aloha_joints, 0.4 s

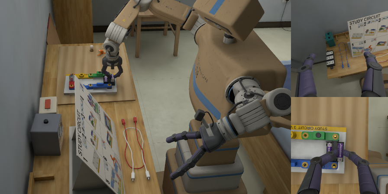R joints 117 21 -134 92 -73 14 -25, 429 -345 63, -1 -33 -95, -100 3 0, 7, tips 0 -10 146, 0 14 146. L joints 68 128 -28 144 -50 13 -146, 324 444 327, 81 -4 -58, -14 -98 -12, 126, tips 0 75 146, 0 -74 147. Torso joints 398. Base. Camera 532 1069 1016, -15 -78 -60, -99 15 5
[1.192, 2.236, -0.492, 2.515, -0.870, 0.226, -2.542, 1.00, 0.000, 0.075, 0.146, 0.000, -0.074, 0.147, 2.043, 0.373, -2.331, 1.612, -1.279, 0.238, -0.429, 0.05, 0.000, -0.010, 0.146, 0.000, 0.014, 0.146, 0.398, 0.000, 0.000, 0.000]

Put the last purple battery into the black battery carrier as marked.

[1.193, 2.236, -0.492, 2.515, -0.870, 0.226, -2.542, 1.00, 0.000, 0.075, 0.146, 0.000, -0.074, 0.147, 2.013, 0.330, -2.341, 1.597, -1.292, 0.216, -0.400, 0.00, 0.000, 0.003, 0.139, 0.000, -0.005, 0.137, 0.398, 0.000, 0.000, 0.000]
